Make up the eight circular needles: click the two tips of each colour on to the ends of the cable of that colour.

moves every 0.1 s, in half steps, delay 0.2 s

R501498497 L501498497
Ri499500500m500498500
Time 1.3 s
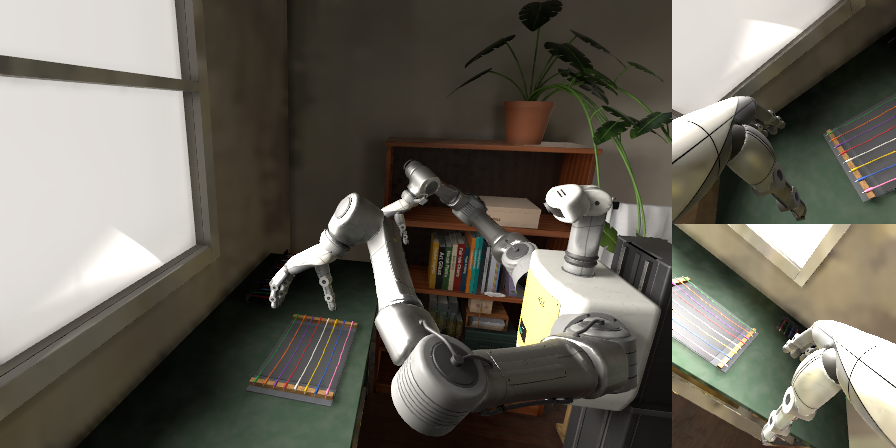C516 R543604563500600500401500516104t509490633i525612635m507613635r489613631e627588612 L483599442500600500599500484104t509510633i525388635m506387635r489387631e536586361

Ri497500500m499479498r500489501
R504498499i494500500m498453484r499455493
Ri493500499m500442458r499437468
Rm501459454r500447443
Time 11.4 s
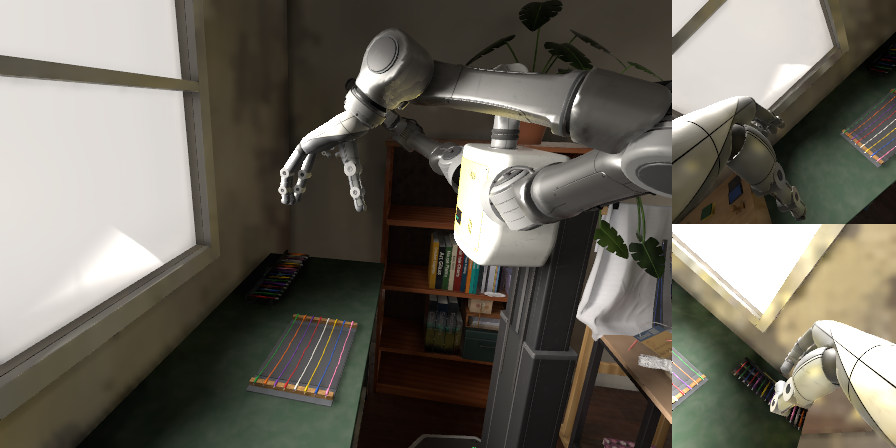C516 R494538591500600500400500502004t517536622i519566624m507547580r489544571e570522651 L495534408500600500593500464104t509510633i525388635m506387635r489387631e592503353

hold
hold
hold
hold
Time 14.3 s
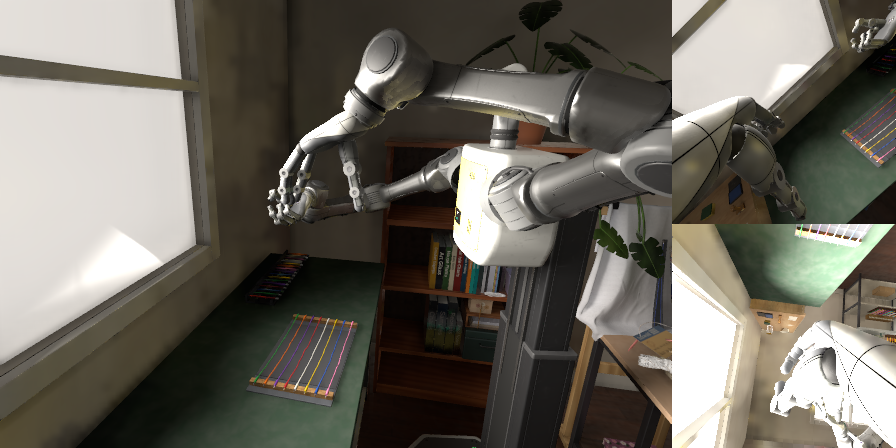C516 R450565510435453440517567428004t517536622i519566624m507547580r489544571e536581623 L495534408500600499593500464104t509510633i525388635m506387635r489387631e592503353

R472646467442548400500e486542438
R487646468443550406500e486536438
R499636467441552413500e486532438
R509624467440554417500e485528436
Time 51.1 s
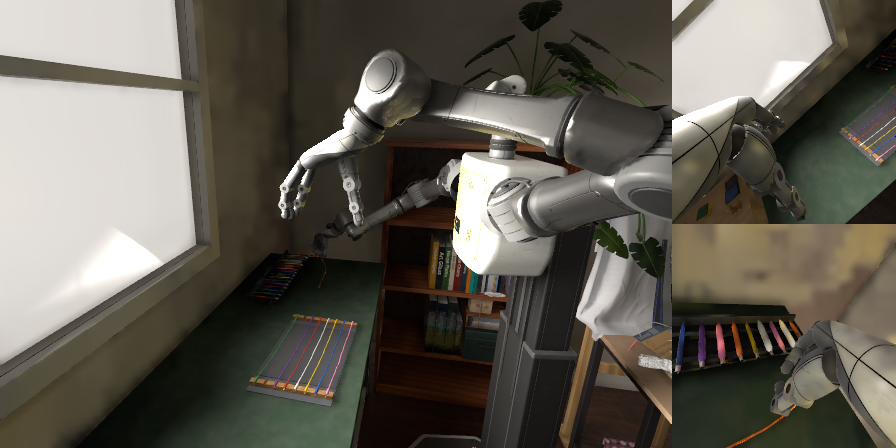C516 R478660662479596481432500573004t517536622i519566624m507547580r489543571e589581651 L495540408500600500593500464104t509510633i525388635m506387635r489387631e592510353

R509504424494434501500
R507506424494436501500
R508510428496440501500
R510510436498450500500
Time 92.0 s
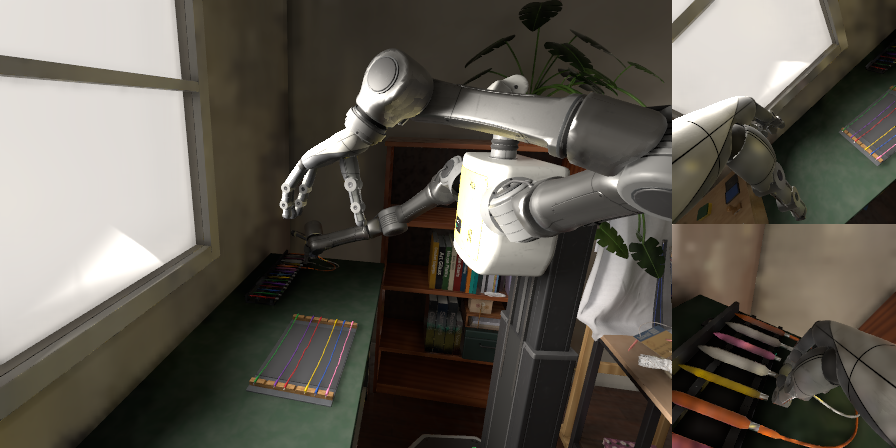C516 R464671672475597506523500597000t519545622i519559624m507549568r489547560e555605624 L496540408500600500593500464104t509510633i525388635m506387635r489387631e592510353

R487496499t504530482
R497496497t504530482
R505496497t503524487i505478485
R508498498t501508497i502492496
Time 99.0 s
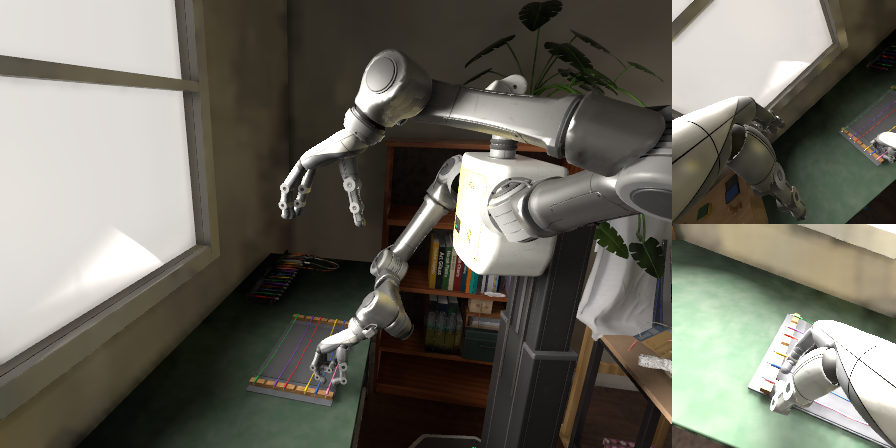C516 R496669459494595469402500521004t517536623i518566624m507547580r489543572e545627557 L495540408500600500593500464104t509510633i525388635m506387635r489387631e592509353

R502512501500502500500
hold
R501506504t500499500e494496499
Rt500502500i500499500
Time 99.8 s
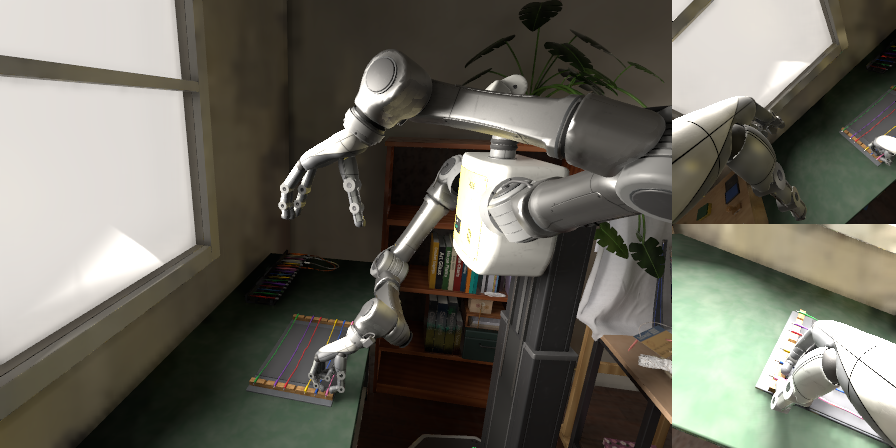C516 R496672458494595470402500522000t518540622i519562623m507547580r489543572e545626554 L495540408500600500593500464104t509510633i525388635m506387635r489387631e592510353

Ri500497501
Rt500499500i500496500
Rt500502499i500499499
Rt501506498i501495498m500500498r500500498
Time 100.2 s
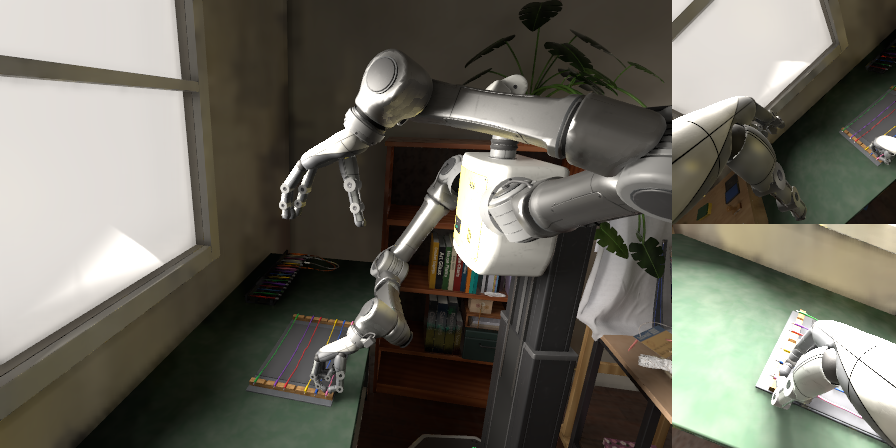C516 R496672458493595470402500522000t518543623i519559624m507547580r489543572e545626554 L495540408500600500593500464104t509510633i525388635m506387635r489387631e592509353

Rt501510496i501493496m500500496r500500497
Rt501511496i501492496r500500497
R501496504t501511496m500500497r500500497
R499488504t501510497m500500497r500500497
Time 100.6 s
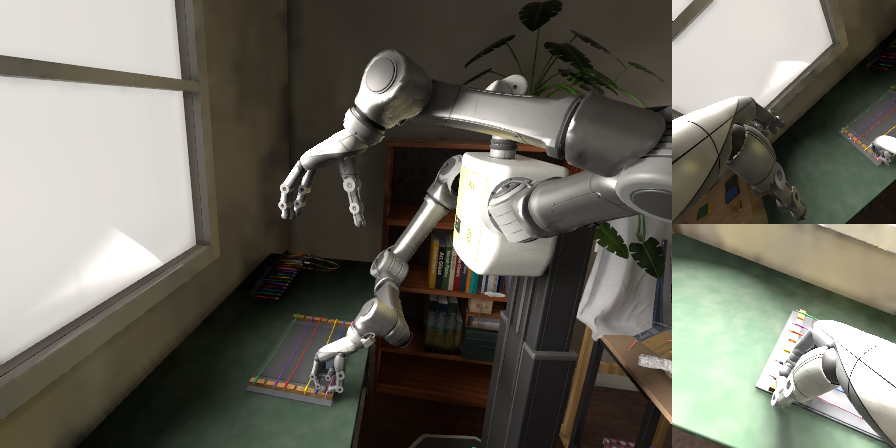C516 R496672458494595470402500522000t518542622i519559623m507547577r489543569e545626554 L495540408500600500593500464104t509510633i525388635m506387635r489387631e592510353

R495488503t501509497i502493496m500500497r500500497
R491496504t500505498i501495498
R495506503t500502499i500498499m500500501r500500501
R500512502t500499500i499500500m500500502r500500502
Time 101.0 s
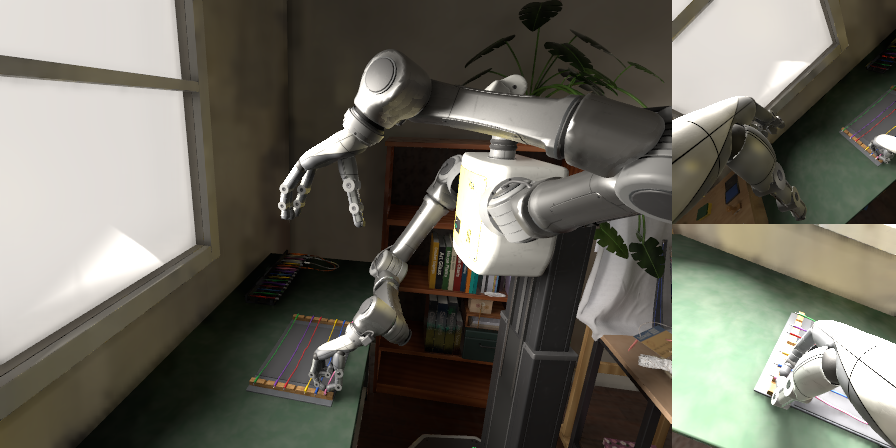C516 R495671458494595470402500522000t518543623i520559624m507547574r489543566e544626554 L495540408500600500593500464104t509510633i525388635m506387635r489387631e592510353

Ri500501500
Rt500498500i500502500
Rt500502499i500498499m499500505r500500504
Rt500505498i500496499m500500502r500500502
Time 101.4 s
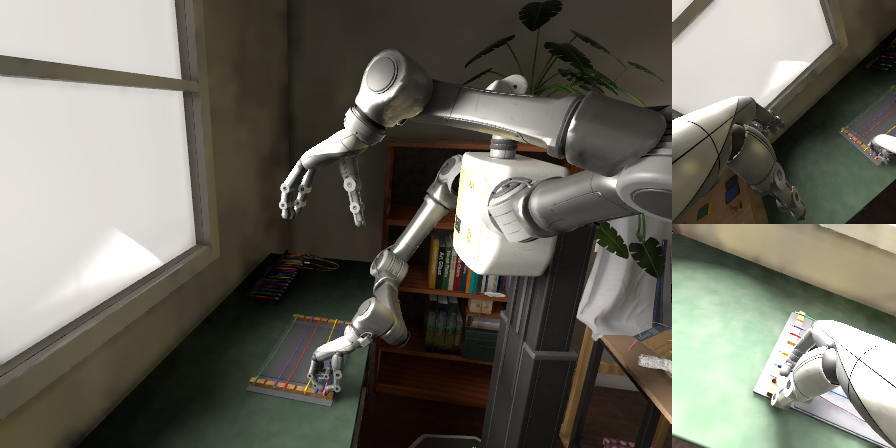C516 R494672458493595470402500522000t518542622i519559623m507547575r489543567e544626554 L495540408500600500593500464104t509510633i525388635m506387635r489387631e592509353

R502498501m500500499r500501499
R503490503
R500480502m500500497r500501497
R500472502t501505498i501496498
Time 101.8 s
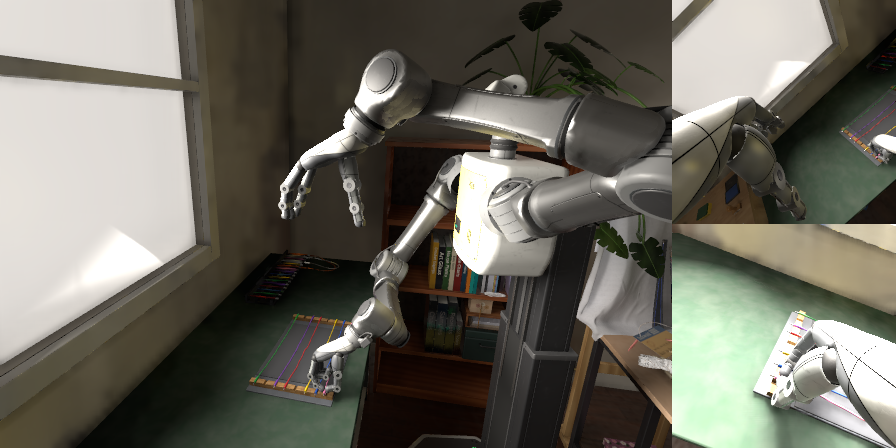C516 R494672458494595470402500522000t518543622i519558623m507547576r489544568e544626554 L495540408500600500593500464104t509510633i525388635m506387635r489387631e592509353

R502474501m500500497r500500497
Rt500504499i500497499m500500497r500500497
R502496501i500497499r500501497
Rm500501498
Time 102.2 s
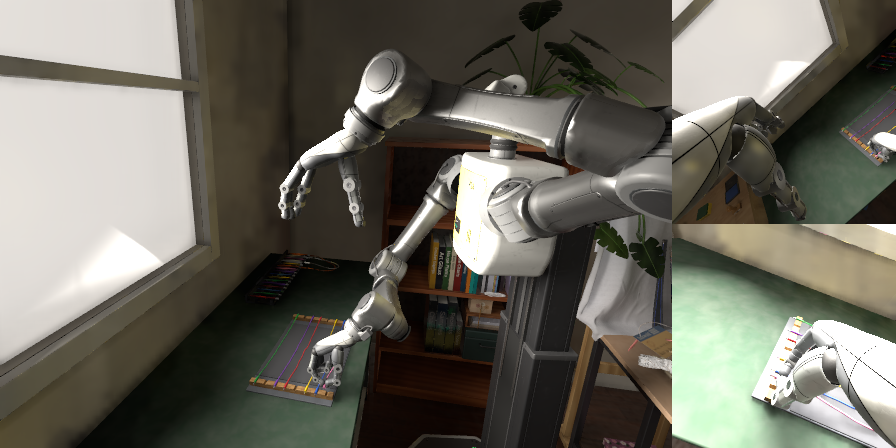C516 R494667458494595470402500522000t518543622i520558623m507547573r489544565e544626554 L495540408500600500593500464104t509510633i525388635m506387635r489387631e592509353

hold
hold
hold
R492482518e485492514
R481464535e476486530
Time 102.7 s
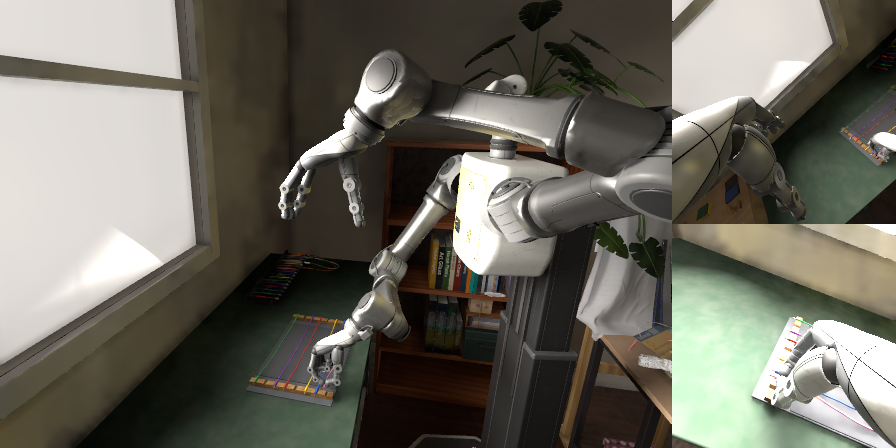C516 R494667458494595470402500522000t518543622i519558623m507548571r489545563e544626554 L495540408500600500593500464104t509510633i525388635m506387635r489387631e592509353

R470450556
R458444575
R449446590499500502500e475476578
R443454601t501505498i501495498m500500499r500500499e477472587
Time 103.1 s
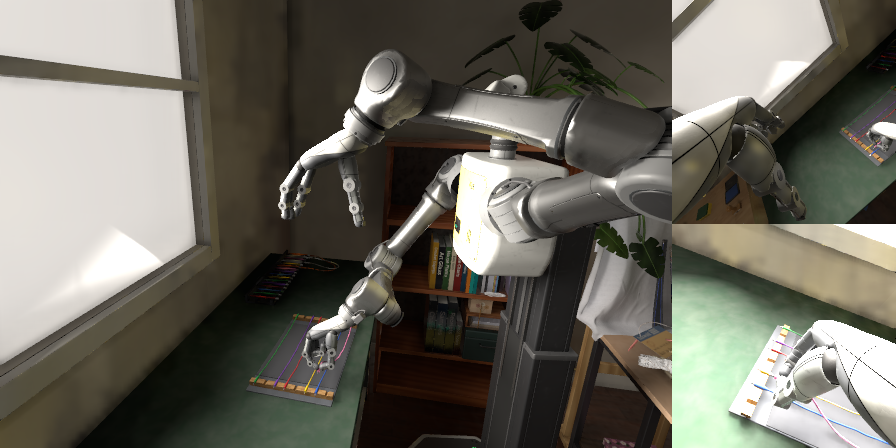C516 R489659467494595470402500522000t518543622i519558623m507548571r489545563e540624560 L495540408500600500593500464104t509510633i525388635m506387635r489387631e592510353

R443464610500500502500i501496498m500500498r500501498e486472591
R444472612500500502500t500504498i500497498m500500499r500500499e494470592
R446482613e501468592
R449488616500500502500t501505498i501496498e507468593
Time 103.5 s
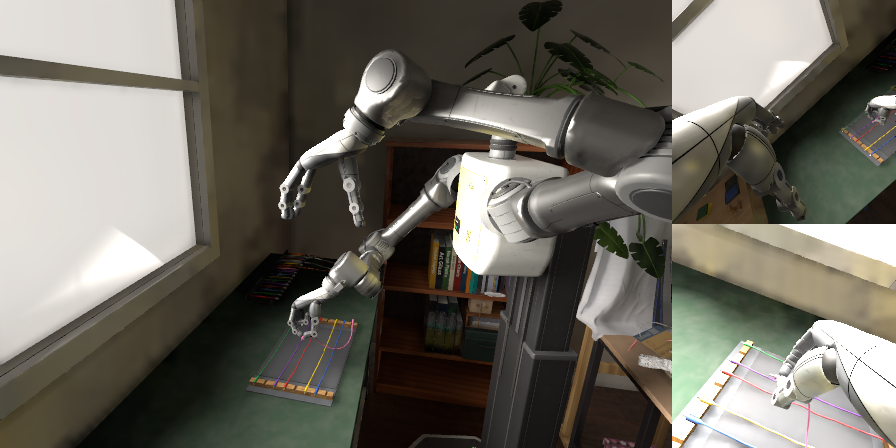C516 R476650490492595470402499522000t518543622i520558623m507548569r489546561e536618579 L495540408500600500593500464104t509510633i525388635m506387635r489387631e592509353

R456490621t500504499i500497499e515466593
R463492624e523466591
R473492625500506502500i501496498e530468585
R482492627500512502500t501505498i501495498e537470580
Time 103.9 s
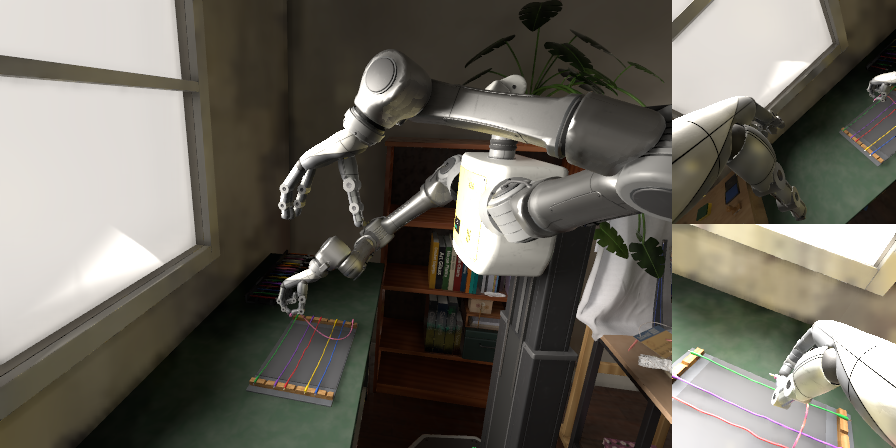C516 R465648515491595470402498522000t518543622i519559623m507548569r489546562e538611600 L495540408500600500593500464104t509510633i525388635m506387635r489387631e592509353

R492492627500524500500t501504498i501496498m500500499r500501500e542478566
R497494628502536500500i500497498m499500500e543488552
R499500628502540500500i500496498e543494543
R503506627502542500500t501505498i501495498e543496537
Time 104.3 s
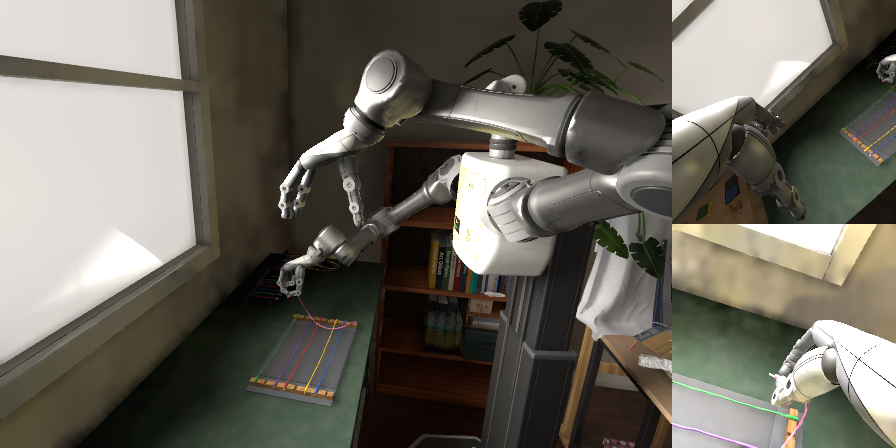C516 R461646543487595471406498534000t518543622i520558623m507548569r489546561e546605617 L495540408500600500593500464104t509510633i525388635m506387635r489387631e592509353

R509512627502542500500t501506497i501494497r500500499e545494535
R517514625502542500500t500507497i501493497m501501499e545492533
R522514624501542498500t501508496i502492496e544494531
R522514624501542498500t501509496e541494527
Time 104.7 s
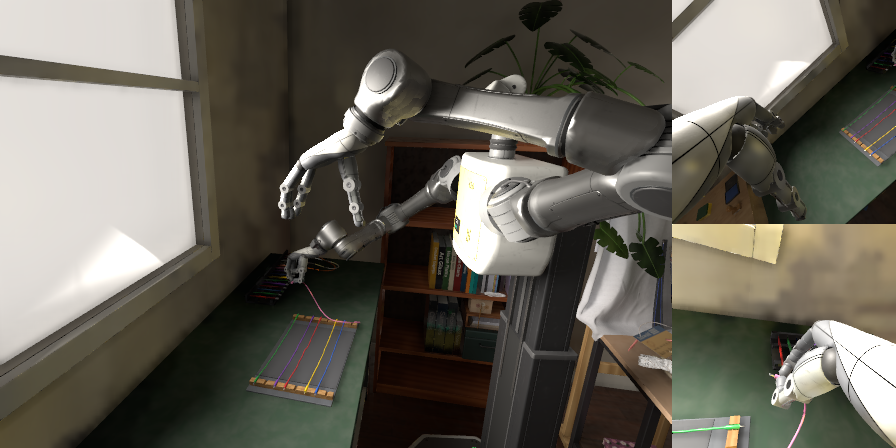C516 R462648571480595477421498561000t518543622i519558623m506548569r489546561e556603627 L495540408500600500593500464104t509510633i525388635m506387635r489387631e592509353

R522516624501542498500t501509496e538492524
R522516624501542498500t501510496i501491495e534492521
R522518622501542498500t501510496e531492519
R522518624501542498500e526492515
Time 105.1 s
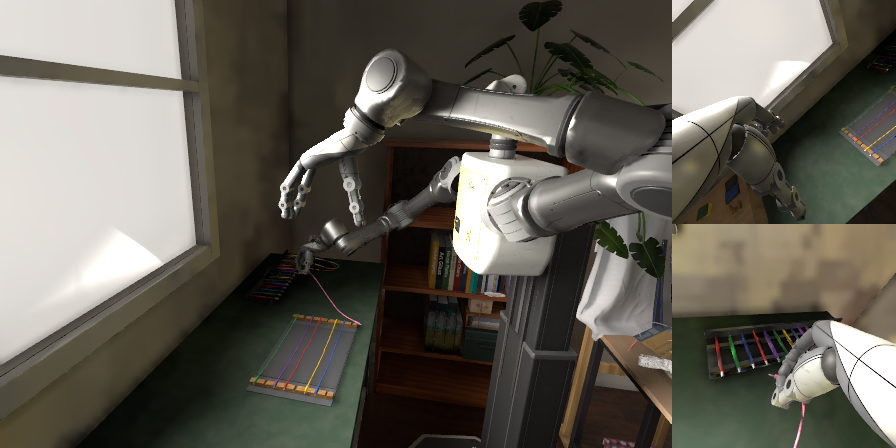C516 R466651599475596484444499583000t518543622i521558623m507549568r489546561e567601634 L495540408500600500593500464104t509510633i525388635m506387635r489387631e592509353

R521518625501542498500e521494512
R520520623501542498500e514496509
R520522621501542498500e507498504
R518524621501542498500
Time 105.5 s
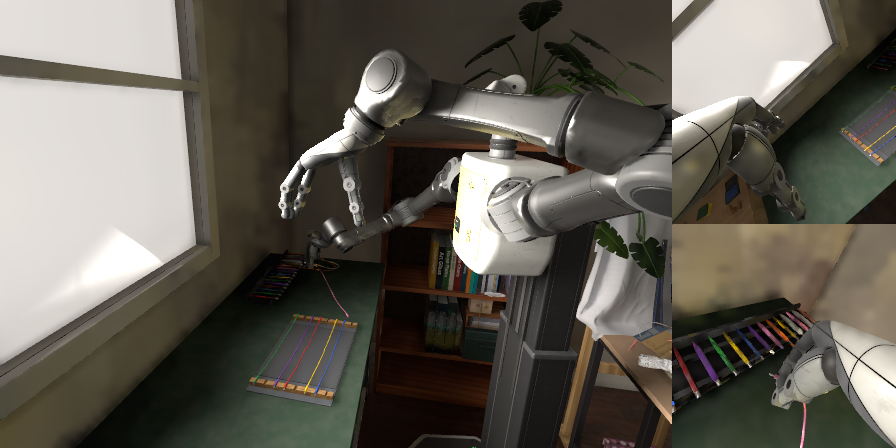C516 R470655626473596492472500596000t518543622i520558623m507549568r489546561e573599638 L495540408500600500593500464104t509510633i525388635m506387635r489387631e592509353

R516528622501542498500
R513532620500540498500e481504490
R507538618500536500500e468504487
R499540613502532500500e456508479
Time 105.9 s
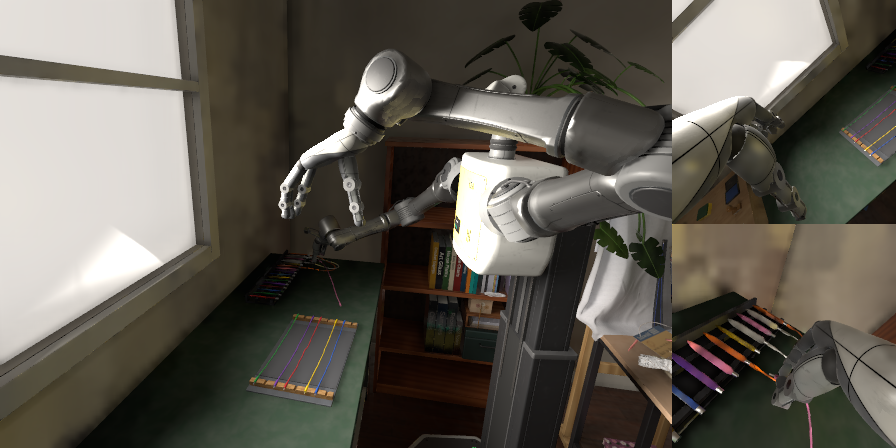C516 R474661654474597500503501600000t518543622i520558623m507549568r489546561e574599639 L495540408500600500593500464104t509510633i525388635m506387635r489387631e592509353

R492538590502520500500e451508476
R483530561
R484518530
R488506509
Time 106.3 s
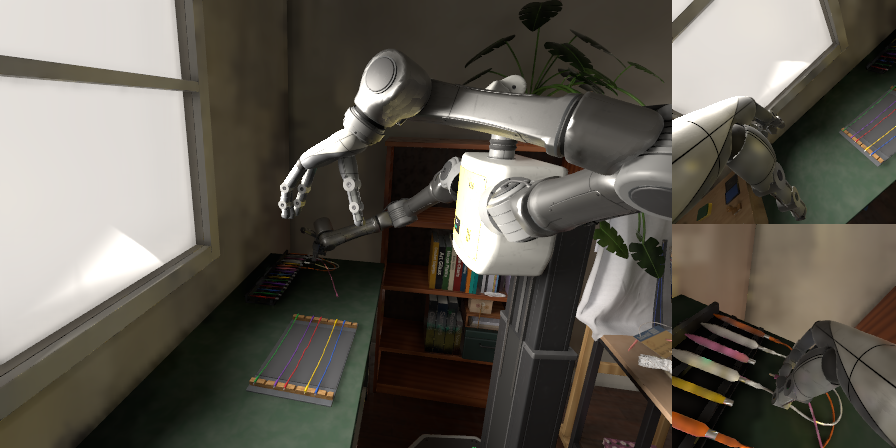C516 R473670676475597504522501598000t518543622i520558623m507549568r489546561e567599635 L495540409500600499593500464104t509510633i525388635m506387635r489387631e592509353

R494500499t501508497i501493497
Rt501505498i500496498
Rt501504498
Rm500499501r500500501
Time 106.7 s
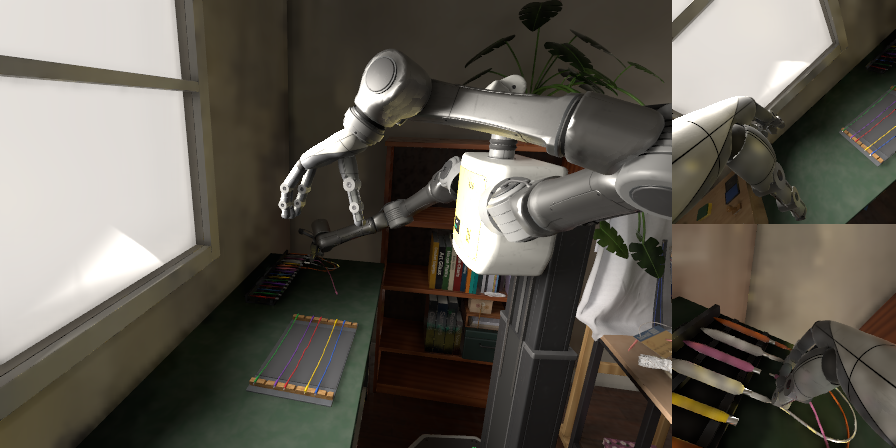C516 R471672679475597505522501598000t518543622i520558623m507549568r489546561e562600633 L495540408500600499593500464104t509510633i525388635m506387635r489387631e592509353

hold
Rm499499502r500499502
hold
R501498498
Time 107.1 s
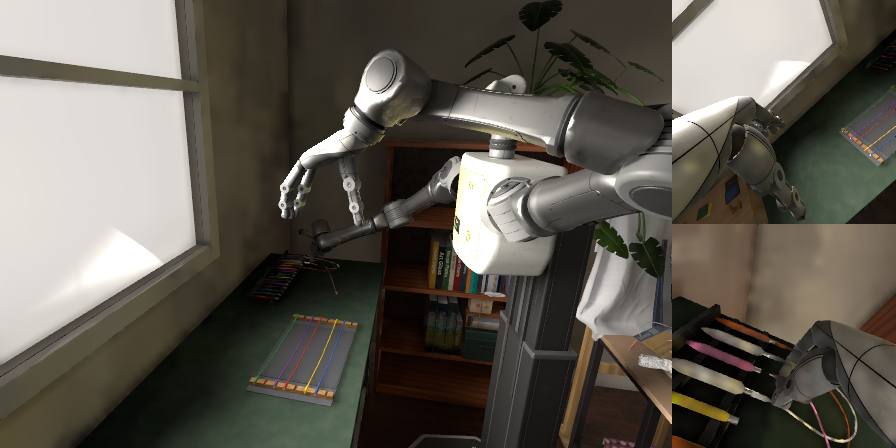C516 R470672679475597505522500598000t518543622i519558623m507548569r489546561e562600633 L495540408500600499593500464104t509510633i525388635m506387635r489387631e592509353

hold
hold
hold
R496498499
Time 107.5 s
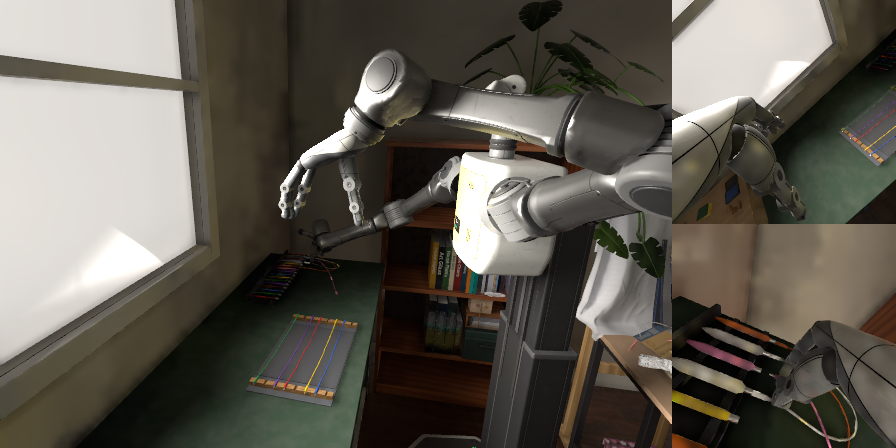C516 R470672679475597505522500598000t518543622i519558623m507548570r489545563e562600633 L495540408500600499593500464104t509510633i525388635m506387635r489387631e592509353

R490496500
R492496500
R496498499
hold
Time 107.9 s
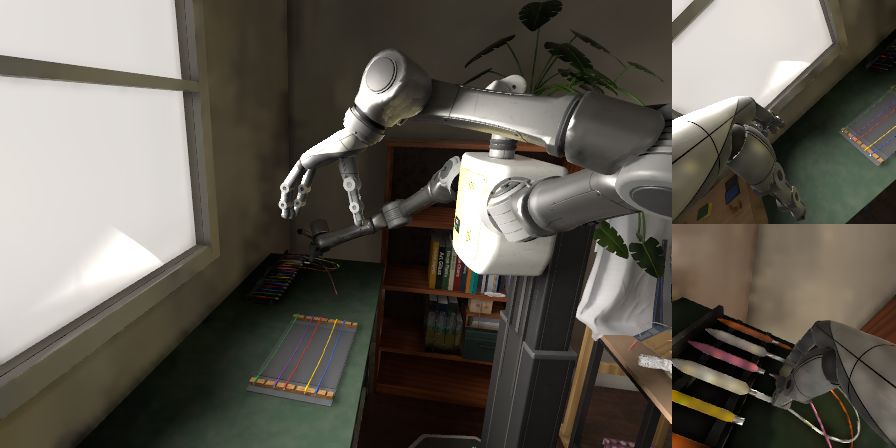C516 R469672679475597505522500598000t518543622i519558623m507548570r489545563e561600632 L495540408500600499593500464104t509510633i525388635m506387635r489387631e592509353

hold
hold
R500496500
R496496501
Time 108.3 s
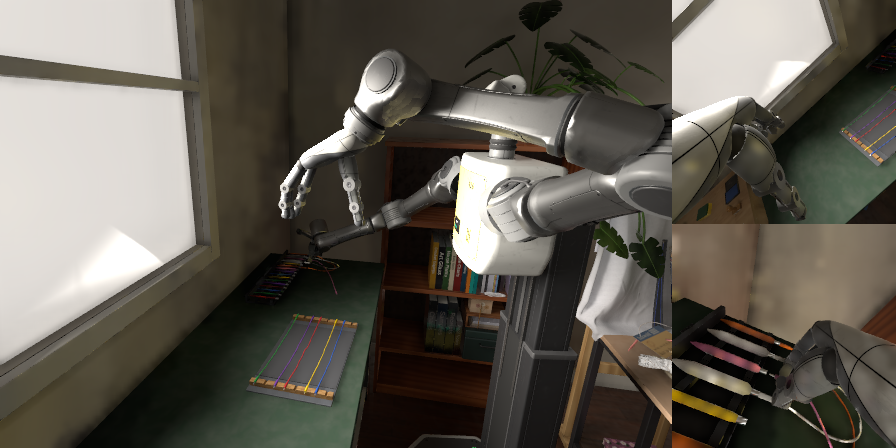C516 R468672679475597505522500598000t518543622i519558623m507548570r489545563e560600632 L495540408500600500593500464104t509510633i525388635m506387635r489387631e592509353

R494498501
R494498501
hold
hold
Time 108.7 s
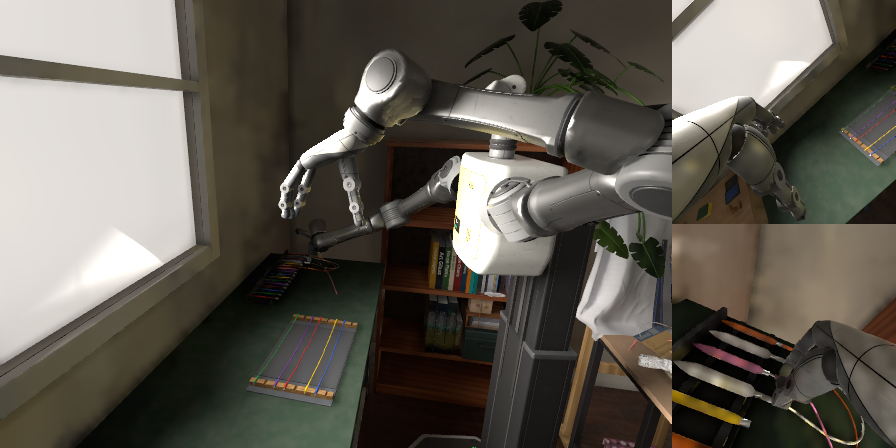C516 R467672679475597505522500598000t518543622i519558623m507548570r489545563e559600631 L495540408500600499593500464104t509510633i525388635m506387635r489387631e592509353

Ri500497499
hold
Rt501506498i501495498
R500498500t502511496i502491496
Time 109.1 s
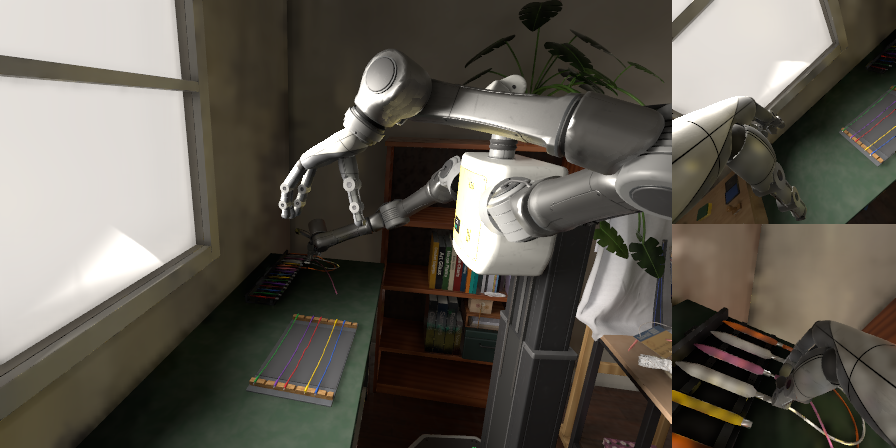C516 R467671679475597505522500598000t518543622i519558623m507548570r489545563e558600631 L495540408500600499593500464104t509510633i525388635m506387635r489387631e592509353

R498498500t502515494i502487493r500500499
R496496499t503516493i503486492m500501499r500501499
R494496501t503519490i504483489r500501498
R492498502t503522489i504480487m500501498
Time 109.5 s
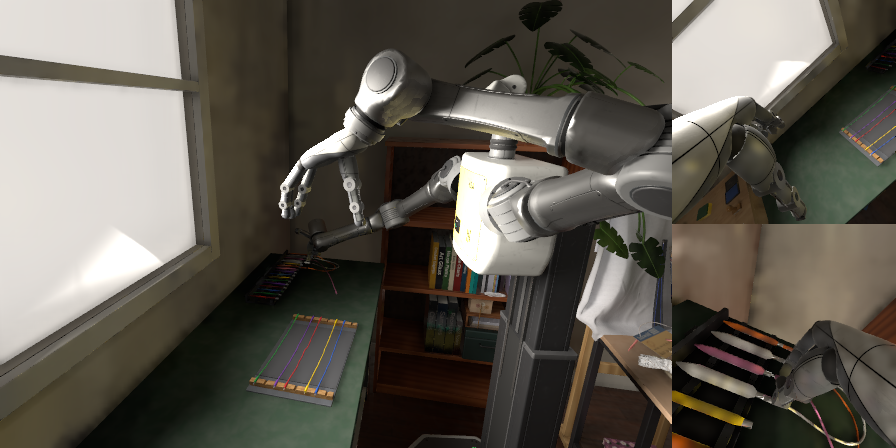C516 R467671679475597505522500598000t518543623i519558624m507548570r489545562e558600630 L495540408500600500593500464104t509510633i525388635m506387635r489387631e592509353

R490498500t503525486i505478484
R488498501t504527484i506475482
R490500502t504530482i506473479
R488498501t504530482
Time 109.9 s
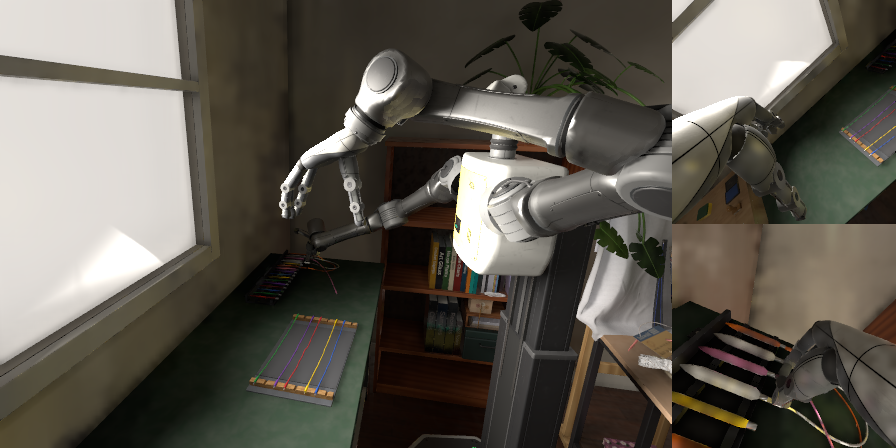C516 R465671680475597505522500598000t519544622i520558624m507549568r489546561e556600630 L495540408500600499593500464104t509510633i525388635m506387635r489387631e592509353

R485496499t504530483i506474480
R485498499t504530483
Rt504529483
Rt504529482
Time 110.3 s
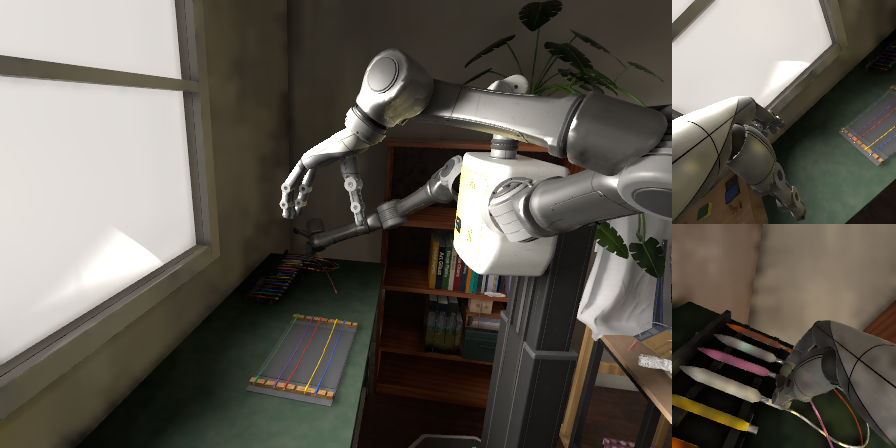C516 R465671680475597506522500598000t519544622i519558623m507549568r489546561e555600629 L496540408500600500593500464104t509510633i525388635m506387635r489387631e592509353

Rt504529483
R487498499t504529483
R497498497t504529483
R507498494t503523488i505479486
R507500496t501508497i502492496
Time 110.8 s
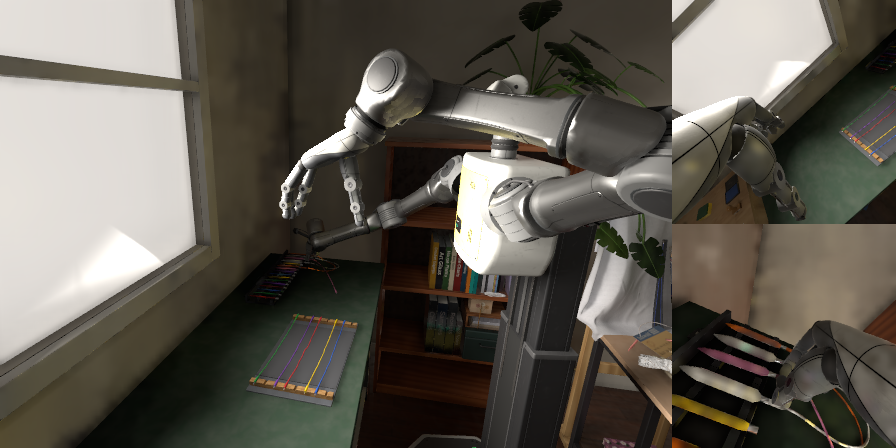C516 R465671680475597506522500598000t519544622i519558623m507549568r489546561e554600628 L495540408500600500593500464104t509510633i525388635m506387635r489387631e592510353

Rt500499500i500501500
hold
Rt500499500i499501500
Rt500499500i500501500
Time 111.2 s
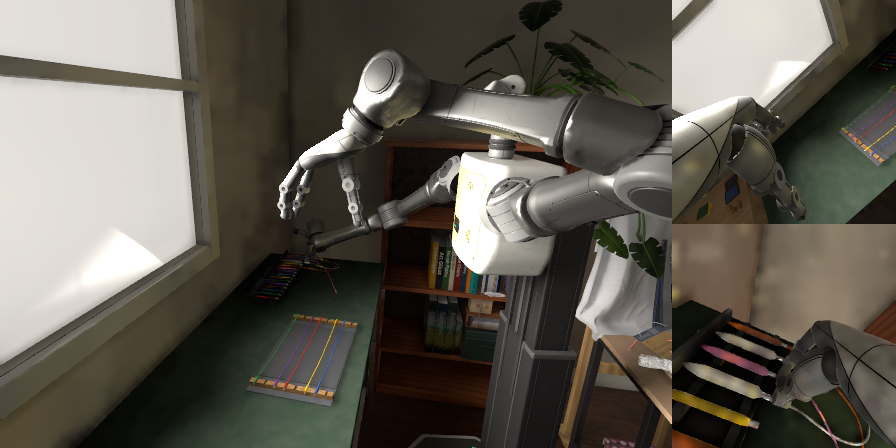C516 R465672679475597505522500598000t518543622i520558624m507549568r489546561e556600630 L495540408500600499593500464104t509510633i525388635m506387635r489387631e592509353

Rt500497500i500503500
Rt499494500i499506500m500499503r500499503
Rm500498507r500498506
Rm500498508r500497507
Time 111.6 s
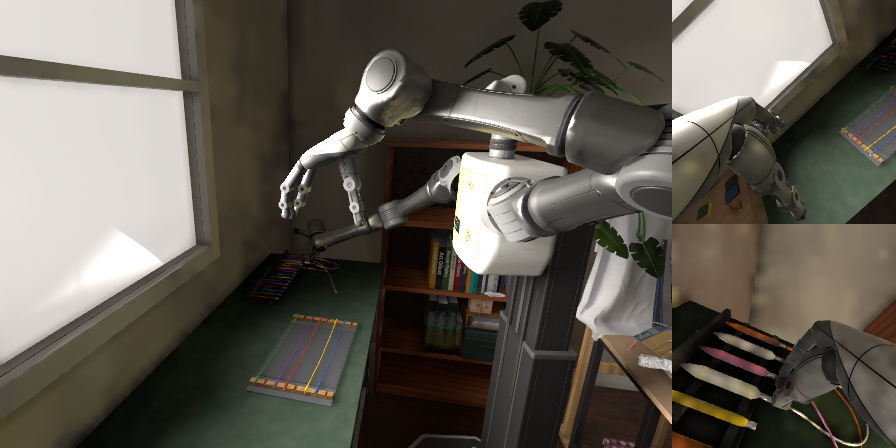C516 R466671679475597505522500598000t518542623i519560624m507549568r489546561e557600630 L495540408500600499593500464104t509510633i525388635m506387635r489387631e592509353

Rm500498505r500499506
Rm500499504r500499505
R502496500m500500502r500500503
R502486500m500500502
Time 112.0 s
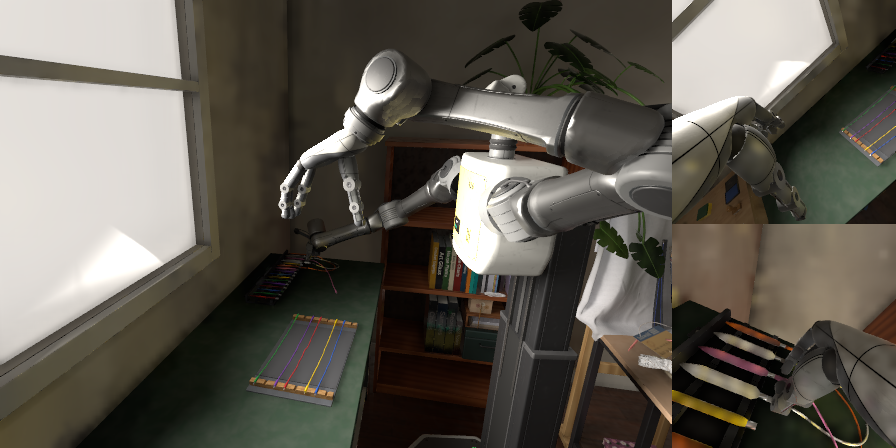C516 R466671679475597505522500598003t517536623i518566624m507546576r489544568e557600630 L495540408500600500593500464104t509510633i525388635m506387635r489387631e592509353

R503476497m500501502
R509472494
R516472488500496500500
R525472476500478500500m500501502e552482537
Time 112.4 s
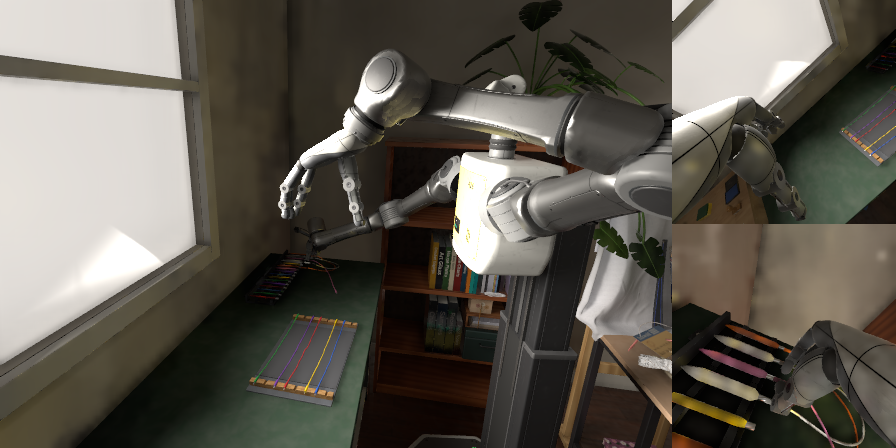C516 R466669679475597505522500598003t517536623i518566624m507546578r489543571e558599631 L495540408500600499593500464104t509510633i525388635m506387635r489387631e592509353

R533472466500458502500e578474552
R537478455499446502500e588468552
R539482446499440502500e587462548
R537486440499436502500
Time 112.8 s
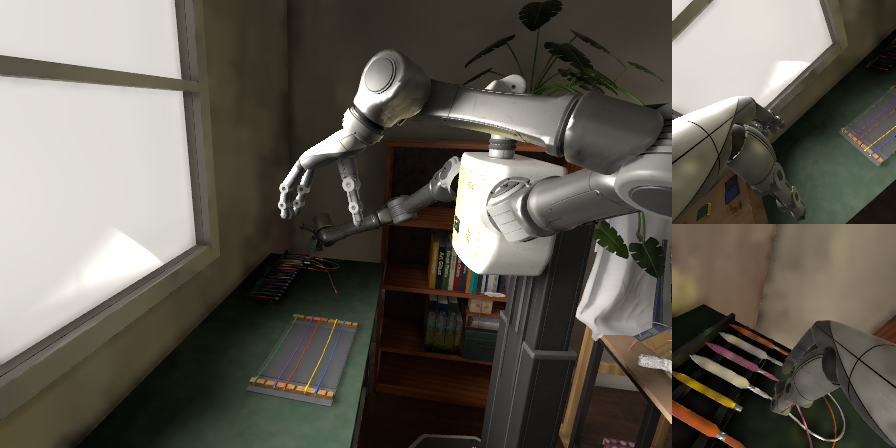C516 R470663674474596502506499600004t517536623i518566624m507547580r489543571e569595639 L495540408500600500593500464104t509510633i525388635m506387635r489387631e592509353

R535490439499436502500
R533492439497436503500
R533494439496436501500
R533496439496436501500e534448523
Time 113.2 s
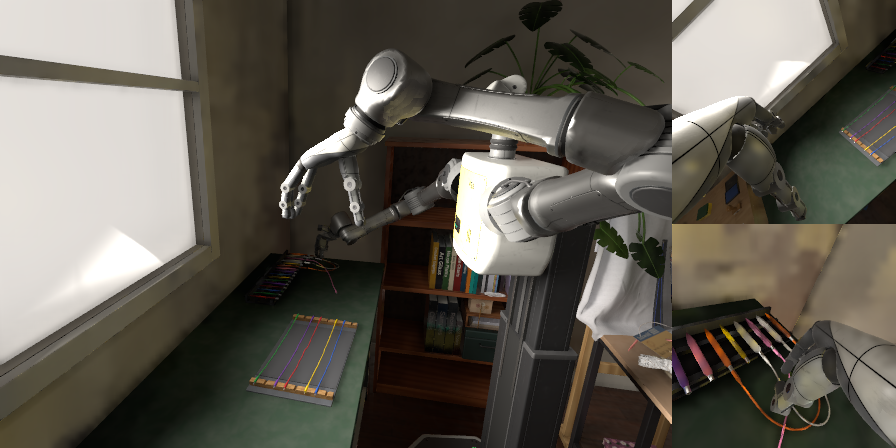C516 R478660662474596490461499592004t517536623i518566624m507547580r489543571e587587648 L495540408500600500593500464104t509510633i525388635m506387635r489387631e592509353

R531500437497436503500e523448519
R531502437497436503500
R531502437496436501500
R528504436496436501500
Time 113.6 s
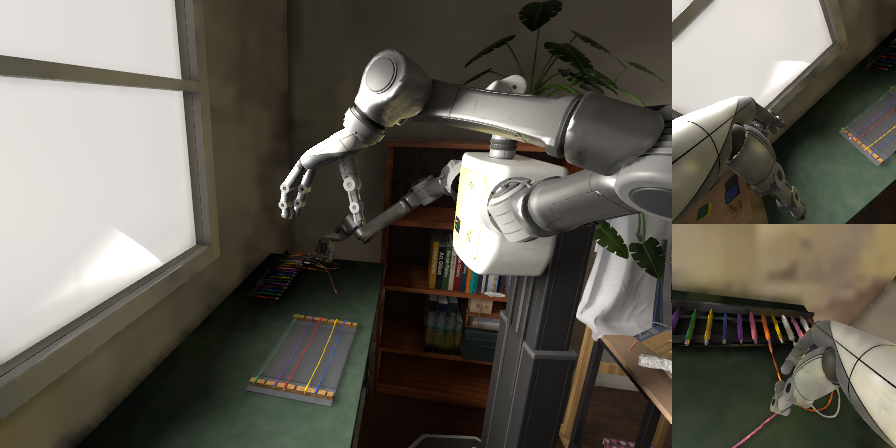C516 R485660648481596478423500564004t517536623i518566624m507547580r489543571e595577653 L495540408500600500593500464104t509510633i525388635m506387635r489387631e592509353

R528504436496438501500
R528508436496438499500
R529510438496438499500
R526510445496450501500
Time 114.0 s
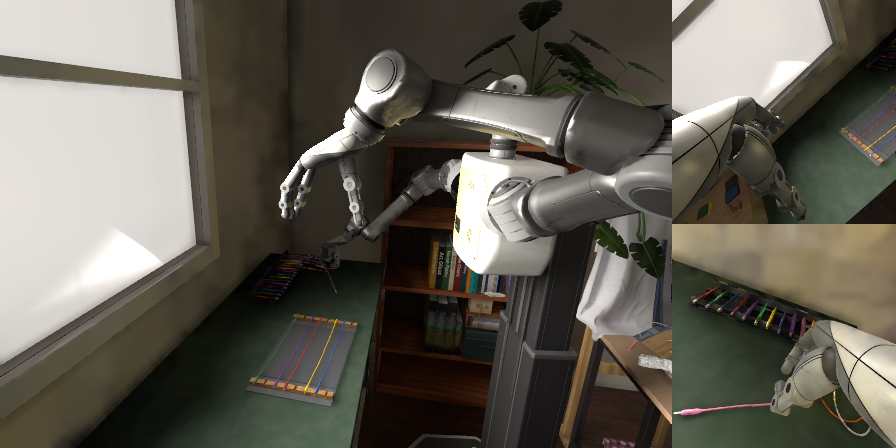C516 R491661633493595471402500522004t517536623i518566624m507547580r489543571e593566655 L495540408500600499593500464104t509510633i525388635m506387635r489387631e592509353

R526510453496466501500
R524510462498482499500
R518508471
R510506483
